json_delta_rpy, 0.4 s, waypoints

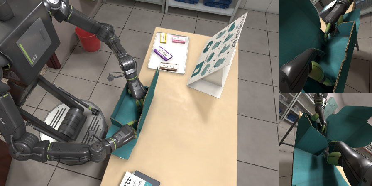R 556 -126 800, 31 42 -85, 41 75 52, 0, tips 33 78 95, 29 109 121, 5 41 64, -10 38 59, -22 38 55. L 523 38 817, 1 -1 -100, -73 68 -1, 93, tips 15 7 124, 24 -101 125, 6 -101 125, -10 -40 66, -22 -39 60. Base. Camera 706 -499 1759, -16 53 -83, 96 29 0

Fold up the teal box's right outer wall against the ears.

{"right": {"position": {"x": 6.6, "y": 4.5, "z": -1.6}, "rotation": {"roll": 0.4, "pitch": -1.5, "yaw": -2.5}, "index": {"index_x": 0.0, "index_y": 1.1, "index_z": 0.2}, "middle": {"middle_x": 0.0, "middle_y": -0.8, "middle_z": 0.1}, "ring": {"ring_x": 0.4, "ring_y": -0.5, "ring_z": -0.3}, "little": {"little_x": 0.3, "little_y": -0.5, "little_z": 0.6}}, "left": {"position": {"x": -2.7, "y": 1.1, "z": -12.9}, "rotation": {"roll": 1.2, "pitch": 2.1, "yaw": 0.1}, "grip": 0.99, "thumb": {"thumb_x": 0.2, "thumb_y": -0.4, "thumb_z": 0.6}, "middle": {"middle_x": 0.3, "middle_y": -7.2, "middle_z": 0.8}, "ring": {"ring_x": 0.0, "ring_y": 0.1, "ring_z": 0.2}, "little": {"little_x": 0.6, "little_y": 0.0, "little_z": -0.4}}, "base": {"forward": 0.4, "left": 0.0, "turn_left": 0.0}}
